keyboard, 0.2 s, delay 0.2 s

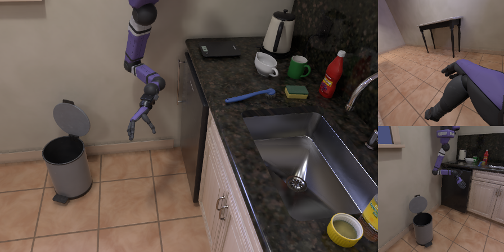R -169 1035 1119, 33 67 -66, -88 -3 -48, 93, tips 15 -10 122, 22 103 119, 4 105 123, -13 106 119, -28 102 98. Camera 1757, 4 65 76, 100 -5 0

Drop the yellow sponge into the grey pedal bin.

> r19
